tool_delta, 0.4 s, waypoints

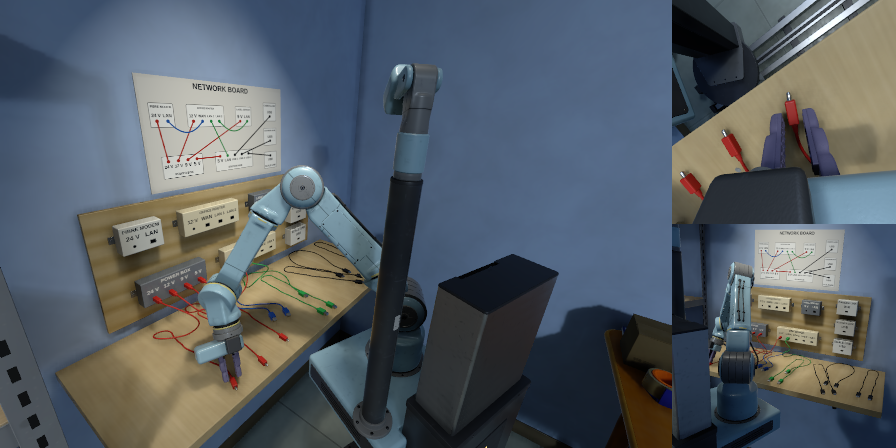R -208 614 564, 24 91 -35, -83 0 -56, 19. Base. Camera 1496, 2 36 93, 100 -6 0

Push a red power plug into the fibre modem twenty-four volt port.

R494500513500500500481 B500500500
